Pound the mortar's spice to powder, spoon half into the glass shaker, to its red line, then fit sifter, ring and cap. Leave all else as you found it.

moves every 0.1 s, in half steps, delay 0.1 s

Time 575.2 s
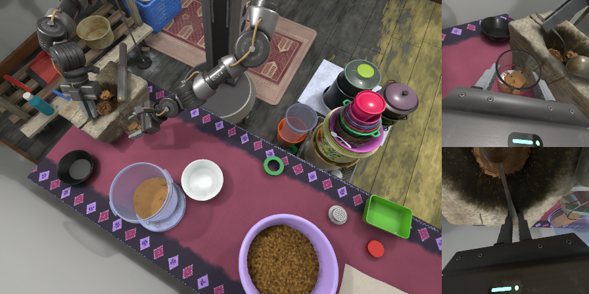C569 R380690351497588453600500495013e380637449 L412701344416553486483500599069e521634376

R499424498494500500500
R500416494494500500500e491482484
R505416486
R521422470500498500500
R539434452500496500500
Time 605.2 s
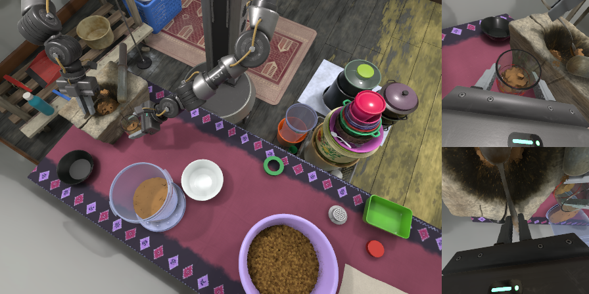C569 R381683352498588452600500495013e361613443 L412701344416553486483500599069e521634376

R506418482
R524424465500498500500
R546442448502496499500
R568464430501494502500
R578486421501492502500
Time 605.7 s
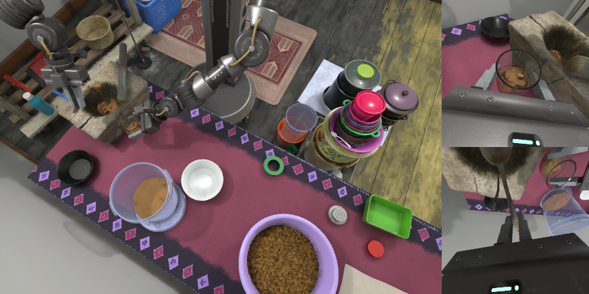C569 R385665345499587450600499496013e362604437 L412701344416553486483500599069e521634376

R583498416500492500500
R581498416500492500500
R581496416498492501500
R576496420496492501500
R559494433494494500500
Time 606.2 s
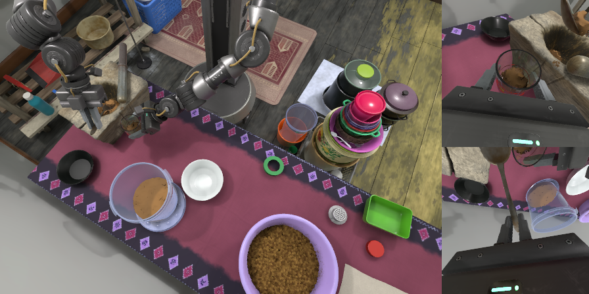C569 R404663325502587451600500503013e384598418 L412701344416553486483500599069e521634376

R540494448494496500500
R528496459494498500500
R526494458494498500500
R524494465
R518496481498498501500
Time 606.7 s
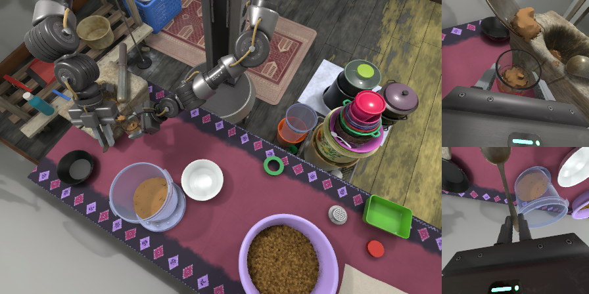C569 R415662311504585447600499507013e406592409 L412701344416553486483500599069e521634376

hold
hold
R494500502500500500500
hold
hold
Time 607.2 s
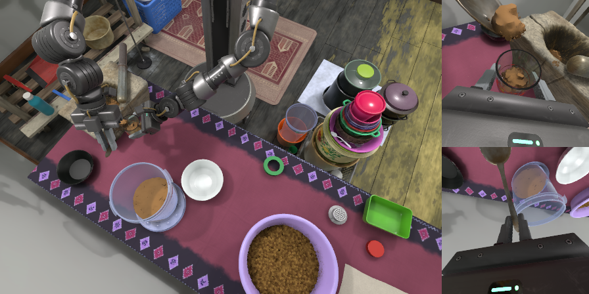C569 R417662308504584446600500507013e416588406 L412701344416553486483500599069e521634376

hold
hold
R492492494492502500500
R495496503485500500500e386544531
R499510519483498498500
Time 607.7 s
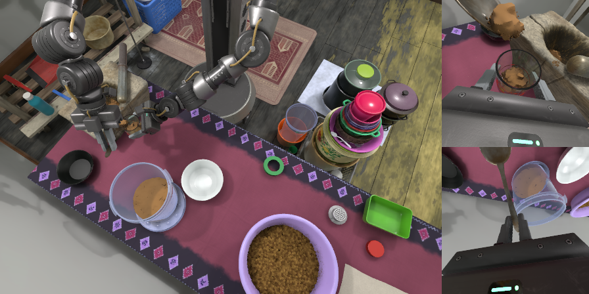C569 R417661308504583444600500507013e413589407 L412701344416553486483500599069e521634376

R505514526482498496500
R501504520479500497500
R500496523470500498500
R500492531464498497500
R498488538460498496500
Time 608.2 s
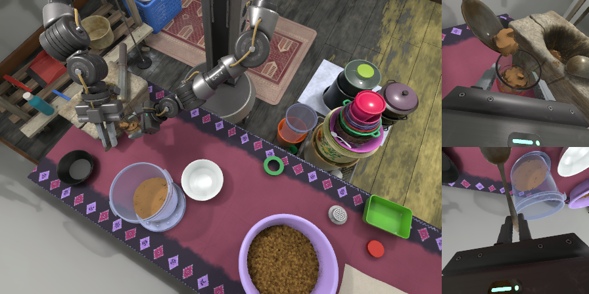C569 R417662312504572431600501507013e388602418 L412701344416553486483500599069e521634376

R496482538458500497500
R496482540458500497500
R499482542458500497500
R499484544458498497500
R497484544462500498500e478536547
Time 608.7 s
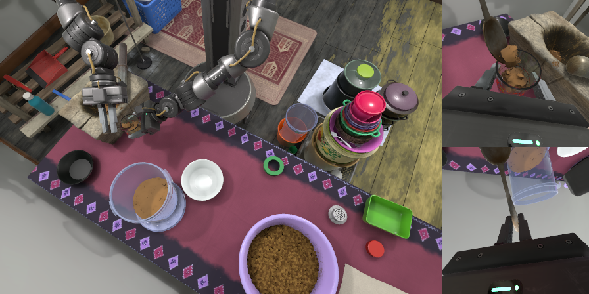C569 R416659322506545411600500507013e372615435 L412701344416553486483500599069e521634376

R496480540468500498500e483526538
R498470530e483506521
R502458514502500501500e478478504
R493452506517502502500e469454494
R470460512527504501500
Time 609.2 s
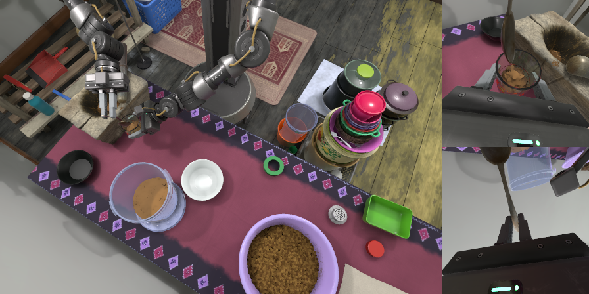C569 R416653331507527404600500507013e366619443 L412701344416553486483500599069e521634376

R438476531528506503500
R411488553519508501500
R395498574511510501500e430474572
R390502583504512501500e429478589
R410498572502510499500e444482577
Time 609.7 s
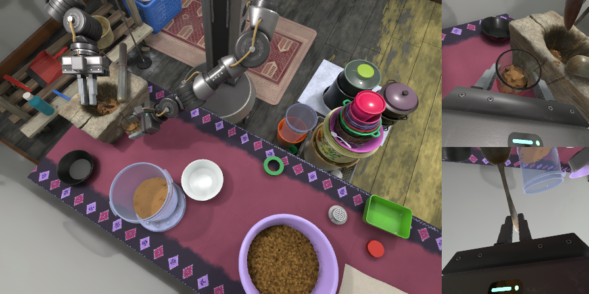C569 R400647340501544410600500501013e353609450 L412701344416553486483500599069e521634376

R451500540
hold
hold
hold
R492500500497514495500 L522502498500494500500
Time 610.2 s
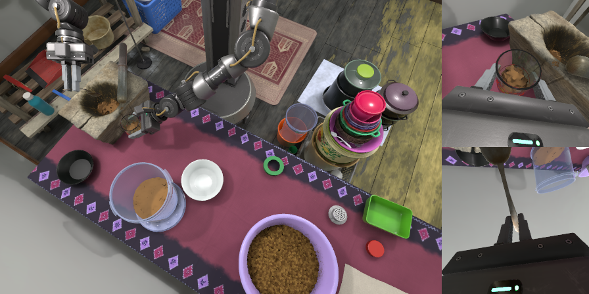C569 R388647349498544410600500497013e346607461 L412701344416553486483500599069e521634376

R480500503494530487500 L545504498500488500500
R472502503492542479500 L569510496500482500500
R469502502491548475500 L583510492500478500500
R465506501488552472500e527534486 L597514491500474500500
R463508502487554468500e530532482 L605512490498472501500
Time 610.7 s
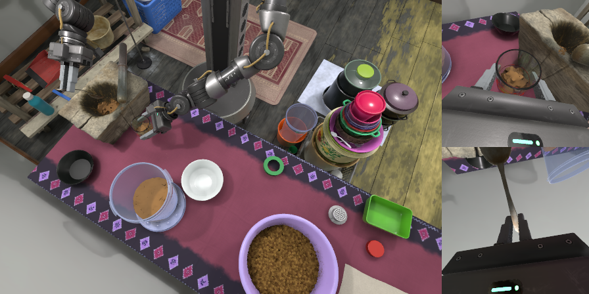C569 R383648349481542411595487473013e349613461 L424703343419554477472500596069e534638377

R460510505486556464500e532532481 L611514491498470501500
R460512505485556460500e534534481 L611514491501470502500
R460516506485554459500 L611516491501470502500
R460518505484552455500 L612516493500472500500
R462524506485548450500 L609516491500472500500
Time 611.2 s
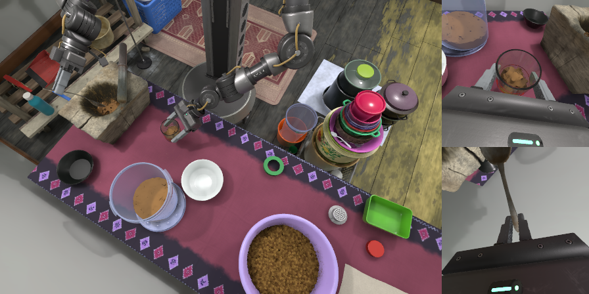C569 R374651350454543422565456438013e357621457 L450706341427553458450500586069e557642383

R464528505488546447500 L608514492500472500500
R467530507492542446500 L594512494498474501500
R468532504496538445500 L581510495498478501500
R469538506500534444500 L565508495500482500500
R471540506503530443500 L553506496500486500500
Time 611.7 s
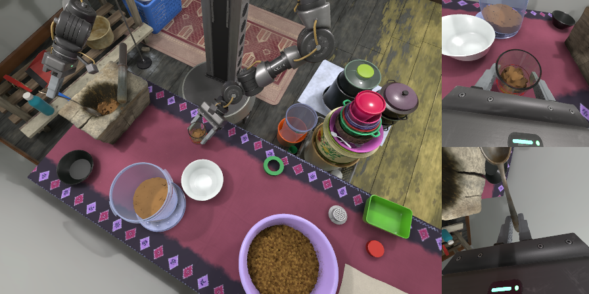C569 R365658351450559437512432427013e372638459 L475710339438553442432500573069e573643391

R473540509512526443500 L531504498
R478542510518524445500 L512502499500496500500
R480542510526520450500
R482542509529516455500
R484538510535512460500
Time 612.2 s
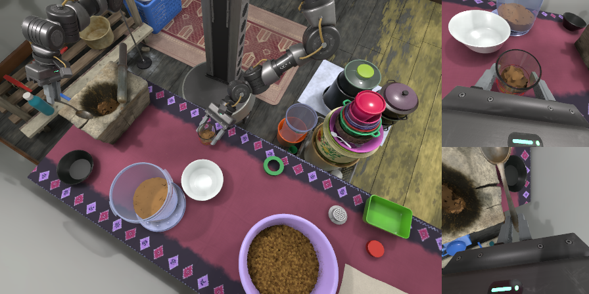C569 R359669353472584454466447423013e396645449 L482711338442553438427500568069e577643393

R489536513538508465500
R491530513540504473500
R493528512538502479500
R490524511536500486500
R492520510530498490500
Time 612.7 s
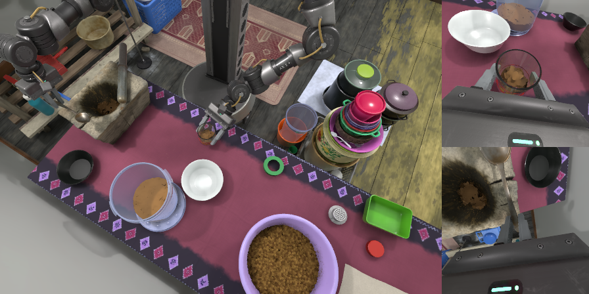C569 R357678356495599485451485414013e393631433 L482711338442553438427500568069e577643393

R494512508519498495500
L501498502
hold
R501498502
hold
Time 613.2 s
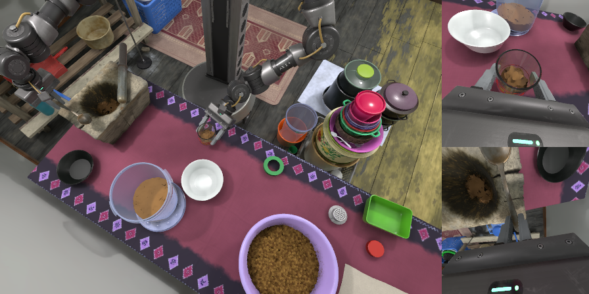C569 R355681357500600500451500413013e389620427 L482711338442553438427500568069e577643393

hold
R500522500 L500516500
R500542500 L500532500
R501552502 L501540502
R500542500 L500532500
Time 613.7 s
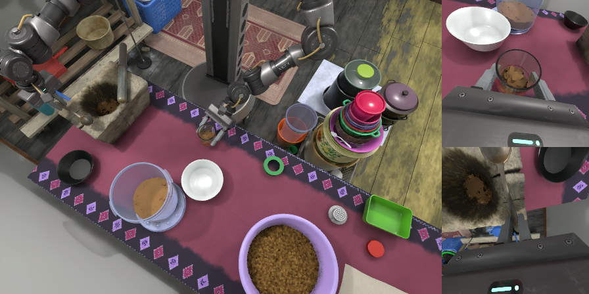C569 R355685357500600500451500413013e389620427 L482714338442553438427500568069e575644394

R500530500 L501522502
R500516500 L498514501
R500508500 L500508500
R500508500 L500508500
R500508500 L500508500
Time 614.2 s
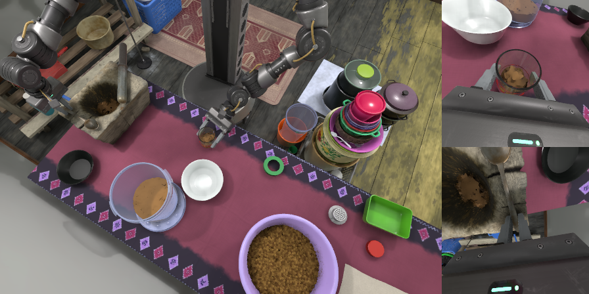C569 R355692357500600500451500413013e388617425 L482720338442553438427500568069e572646395

R500508500 L501508502
hold
R501504502500500500520 L501502502499500498528
L500502500
R500502500
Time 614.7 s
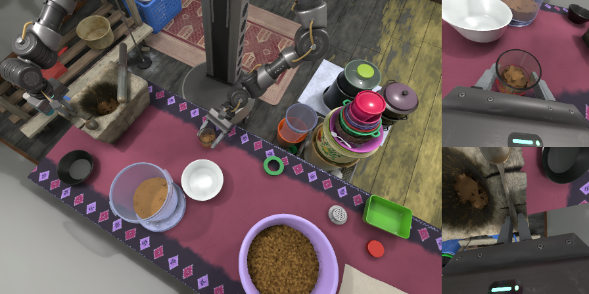C569 R355693357500600499451500413019e388615424 L482721338442553438427500568069e571647396

L499500498500500500500
hold
hold
hold
hold
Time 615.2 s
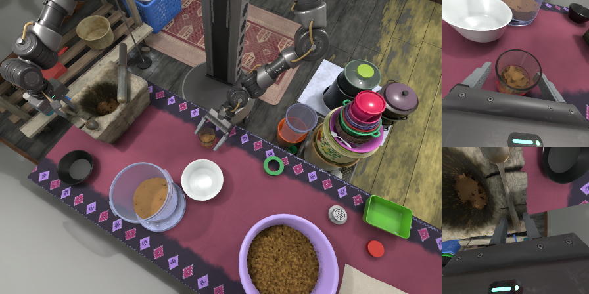C569 R355693357500600500451500413033e388615424 L482721338442553438427500568097e571647396

hold
hold
R498500501
hold
hold
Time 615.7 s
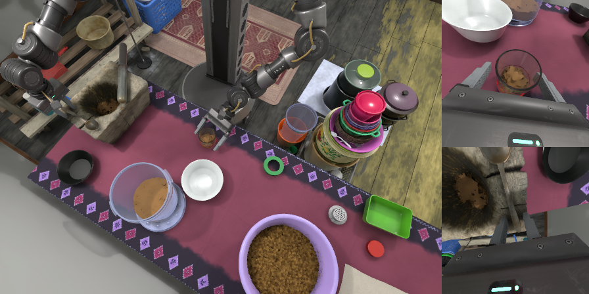C569 R355693357500600500451500413033e388615424 L482721338442553438427500568097e571647396

hold
R499466498 L512486515
R499432498 L526472528
R500410500 L535458538
R501412502498498501500 L535448538
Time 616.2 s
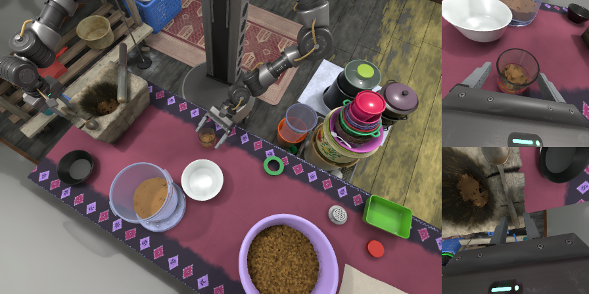C569 R355687357500600500451500413033e389619426 L484719340443553438427501568097e575646396

R495430491490484509500 L535436538
R488450478480468518500 L534430534501498502500
R486468473472456526500 L527444517508488508500
R490472472468450529540 L521466501517476516500
R497478472468444534540e502552547 L518478491523466523500
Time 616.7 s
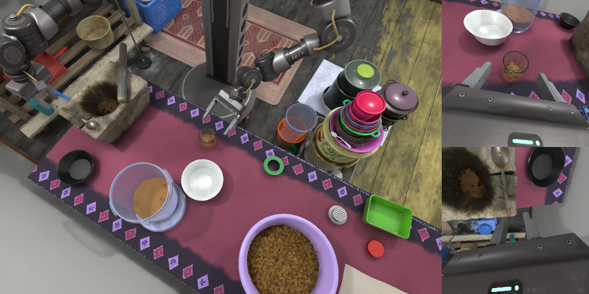C569 R353671354491599487468485407033e390626431 L493704349443554437425498566097e589639398

R503480472469440537540 L522480488526462528471
R515480477470436541540 L525478487527458530500
R524478481469432546540 L527476486527456532500
R536474486470430551526 L530476488528454534500
R547470490471428555500 L532476487528452536500
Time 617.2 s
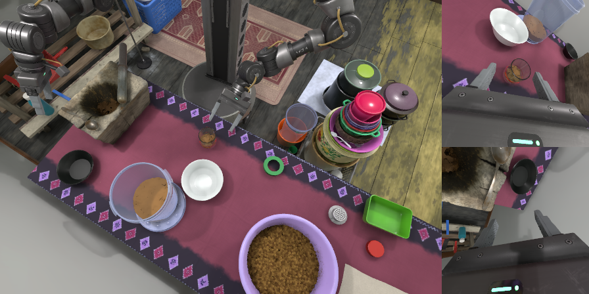C569 R355666348476585453527459413085e391639444 L498699346452556432412467535071e592638401

R561466496474428559500 L532476487530450535500
R571464504475428563500 L532476487529450538500
R584462513477428568500 L534476487529448540500
R593458521478428572500 L536478488527446540500
R597454528478432572500 L536476488527446538500
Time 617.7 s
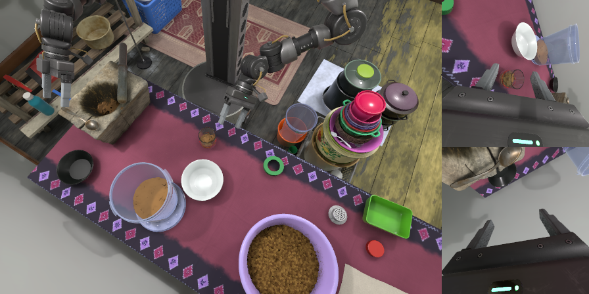C569 R371657347477558422588477458096e379646465 L506693343463560429423437487068e596637404

R600456533478434574500 L536478488525448539500
R599458538477438577500 L536478486523448539500
R601460543476440579500 L538480488521446540500
R596464549476444579500 L538480488521446538500
R591468552476450581500 L538480488518448537500
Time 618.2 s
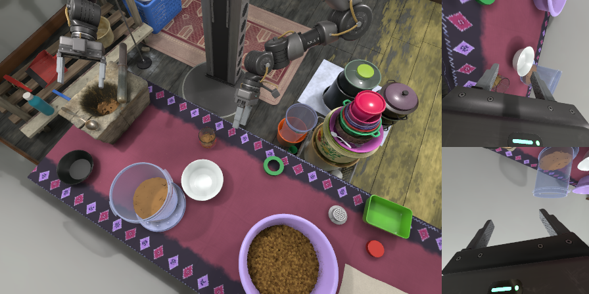C569 R396647356497533406593536510096e368643478 L515687340475565428463425445068e599636407

R581476555474454580500 L538480488516450535500
R575482555473458578500 L538484488513450534500
R564490553473464578500 L540486487513450532500e506498509
R553494550475468575500 L538486488510452530500
R540504547476472573500 L538486488510454528500
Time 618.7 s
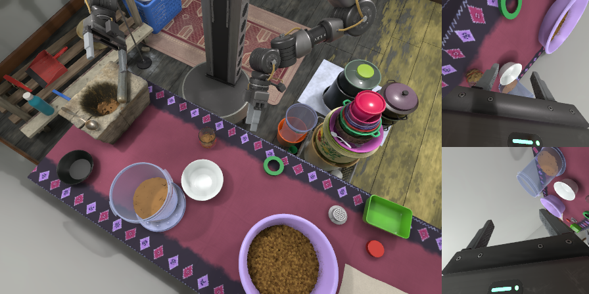C569 R416641369518517403542588523096e365642487 L525683337486569429513430430068e601636409

R528506544475476571500 L537488490507456527500
R517512541477482568500 L537488490506460523500
R508516539479484568500 L537490490504460522500
R499518533480488563500 L535492491503464520500
R491520529483490560500 L533494491503466518500
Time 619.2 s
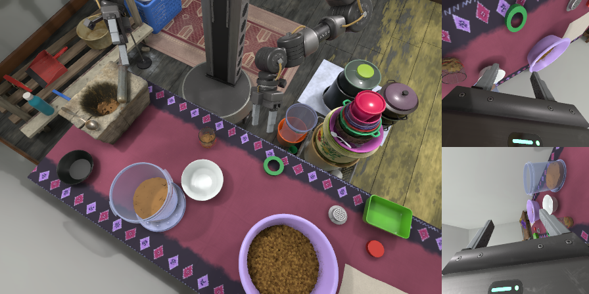C569 R422643380527512405481598507096e363641496 L534680334497571430553442438068e601638415

R486520524484494556500 L533494491502470514500
R483520521486496549500 L529494492501474512500
R489514513492498531500 L517496495500484508500
L508500498501492504500
R498500501
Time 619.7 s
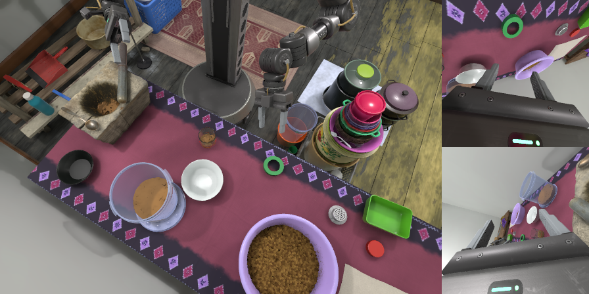C569 R419647386527513405441580494096e361640502 L541679332504573432573451452068e597644421

hold
L500498500
R500496500 L500494500e508488492
R500484500e497480497 L501482502e508476492
R500466500e495462497 L500466500e503464497
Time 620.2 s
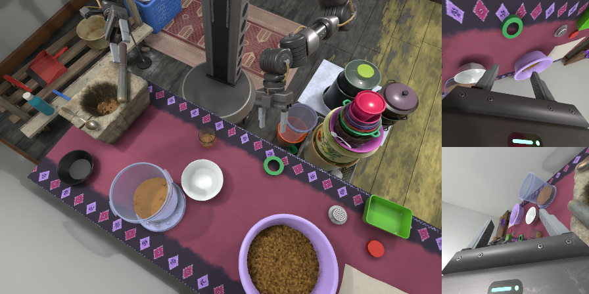C569 R419647386527513405440580494096e361640502 L541679332505573432573451453068e597644421

R500450500e495452497 L498452501e493462506
R500440500e497450497 L500442500e487466512
R500444500e498452499 L501444502e490464509
R500452500e500454500 L501452502e497460505
R500458500e500456500 L500456500e501452498
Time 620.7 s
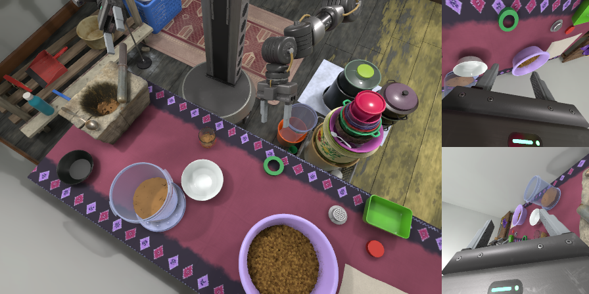C569 R419636386527513405440580494096e360629501 L541667332505573432573451453068e595635422

R502458499e501454502 L499458498e503450497
R500468500e503456503 L499468498e513440488
R500482500e503472503 L500482500e513456488
Le509480494
Le501502502
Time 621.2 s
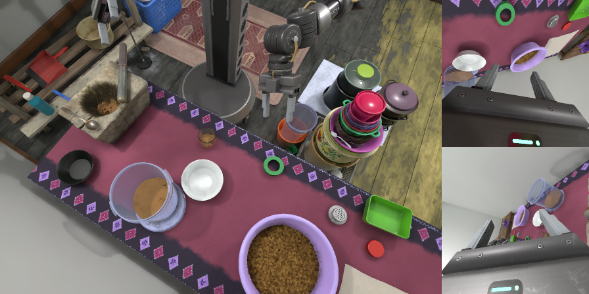C569 R419627386527513405440580494096e360618502 L541658332505573432573451453068e597622420

Le499504502
R500498500 Le498502501
Le500500500
Le500500500
Le500500500
B500500502
B500500510
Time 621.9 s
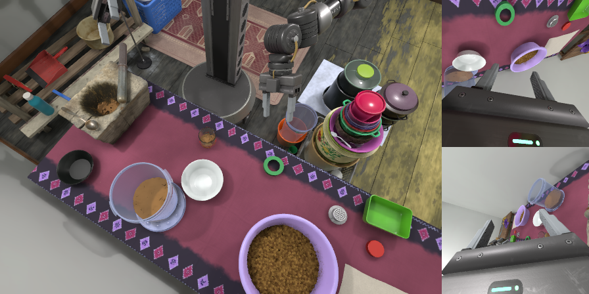C569 R419627386527513405440580494096e360619502 L541658332505573432573451453068e597623420

B500500522
R502500499 L502500501 B500500536
B500500547
B500500558
L502500501 B500500566
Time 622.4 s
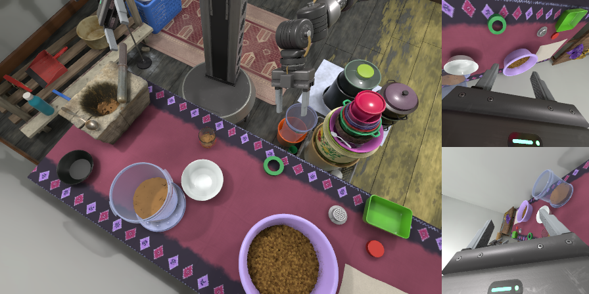C569 R429627380535513407441580488096e360619490 L555658337511573432577451459068e603623430

R502498499 L502500501 B500500573
B500500578
B500500581
B499500582
B499500581
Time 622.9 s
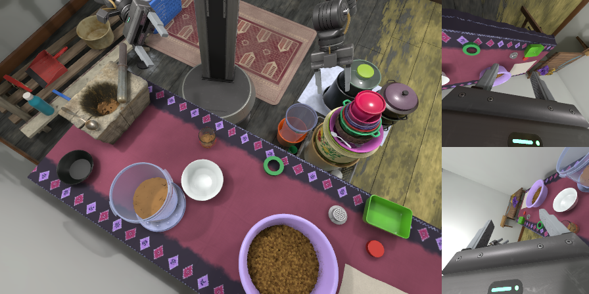C569 R459627367558513420446580474096e363619455 L592658359528573438585451481068e614623462

R503498510 B499500577
B500500572
B500500565
B500500555
B500500544
